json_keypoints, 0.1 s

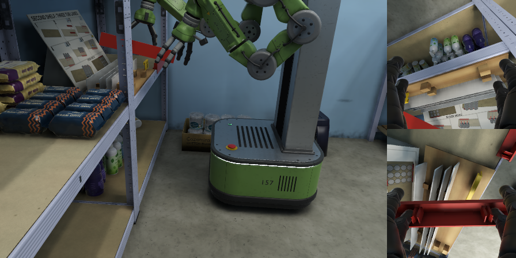R 579 -156 611, 22 17 -96, -91 -31 -26, 126, tips 18 -74 147, 18 74 147, -18 66 147, -18 -66 147. L 389 123 591, 41 -10 -91, 40 91 8, 126, tips 18 74 147, 18 -74 147, -18 -74 147, -18 74 147. Base. Camera 229 1294 817, 6 -92 -39, -100 -8 3
{"right": {"points": [553.1, -175.8, 726.8, 645.9, -132.8, 630.5, 512.6, -178.7, 592.3], "thumb": [18.5, -73.6, 146.9], "index": [18.4, 74.1, 146.6], "middle": [-18.4, 65.7, 146.8], "ring": [-18.4, -65.8, 147.1]}, "left": {"points": [339.6, 134.3, 700.2, 417.8, 189.5, 597.4, 359.3, 56.2, 585.1], "thumb": [18.4, 74.0, 146.5], "index": [18.4, -74.1, 146.7], "middle": [-18.4, -74.0, 146.9], "ring": [-18.4, 73.5, 147.1]}, "base": [0.0, 0.0, 0.000]}

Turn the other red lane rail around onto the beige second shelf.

{"right": {"points": [559.6, -212.5, 727.8, 659.2, -192.4, 630.8, 517.6, -193.3, 595.1], "thumb": [18.5, -74.1, 146.9], "index": [18.4, 74.1, 146.7], "middle": [-18.4, 55.1, 149.0], "ring": [-18.4, -56.3, 149.1]}, "left": {"points": [339.5, 134.4, 700.3, 417.6, 189.7, 597.5, 359.1, 56.4, 585.1], "index": [18.4, -73.8, 146.8], "middle": [-18.4, -73.4, 146.9], "ring": [-18.4, 74.4, 147.2]}}
